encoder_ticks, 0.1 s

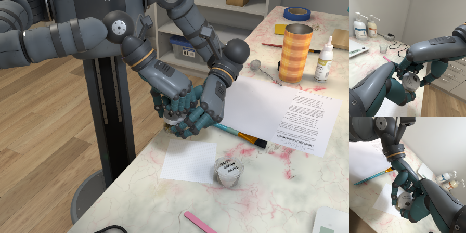R joints 90 17 -84 105 71 -65 36, 398 107 131, 0 0 -100, 55 84 0, 27, tips 15 19 124, 15 78 125, 6 44 70, -10 40 62, -21 40 56. L joints 5 34 6 124 74 -72 36, 399 110 108, -9 -79 -60, -99 11 0, 42, tips 15 -18 124, 24 -75 125, 7 -75 125, -10 -42 56, -22 -41 51. Torso joints 619. Camera 1021 -64 594, -78 21 -59, 28 96 -2
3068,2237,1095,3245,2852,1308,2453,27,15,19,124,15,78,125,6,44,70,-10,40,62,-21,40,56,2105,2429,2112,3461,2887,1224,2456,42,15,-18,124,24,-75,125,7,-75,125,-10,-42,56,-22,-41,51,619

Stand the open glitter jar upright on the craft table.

3056,2242,1110,3164,3022,1358,2123,11,20,66,104,23,28,103,6,44,67,-10,40,59,-21,40,54,2103,2428,2111,3460,2886,1226,2454,26,17,-46,117,22,-60,122,6,-62,121,-11,-43,56,-21,-41,51,620
